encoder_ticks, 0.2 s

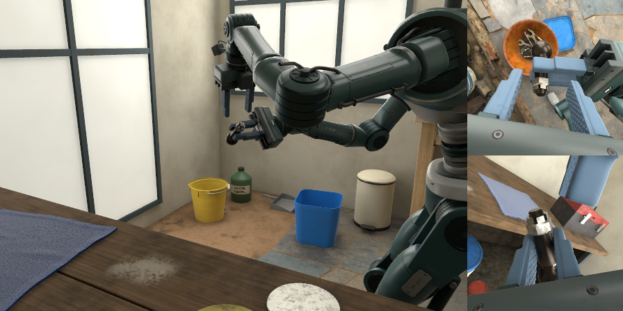R joints 29 -5 -52 85 -142 17 -65, 488 232 164, 50 87 0, 57 -32 75, 20. L joints 66 56 -48 106 -93 94 10, 479 240 226, 21 -29 -93, -59 -80 12, 52. Torso joints 431. Camera 11 1098 382, 47 -84 -28, -87 -49 -1
2382,1990,1457,3010,427,2243,1308,20,2802,2683,1503,3258,986,3117,2161,52,431

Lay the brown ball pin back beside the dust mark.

2413,2011,1422,3012,383,2230,1186,0,2819,2621,1489,3144,1020,3148,2178,52,430
